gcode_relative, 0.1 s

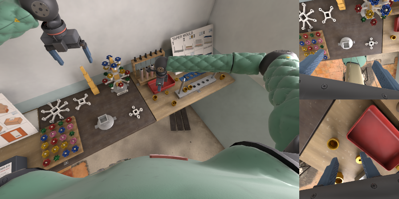R 671 -142 115, 0 0 -100, 96 -27 1, 49. L 588 253 464, 0 0 -100, 0 -100 0, 110. Base. Camera 133 -6 839, 52 -6 -85, -12 -99 0

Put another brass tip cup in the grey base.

T1 G91 G1 X-8.7 Y7.7 Z-10.6 A0.2 B-0.1 C-0.5 S49.3
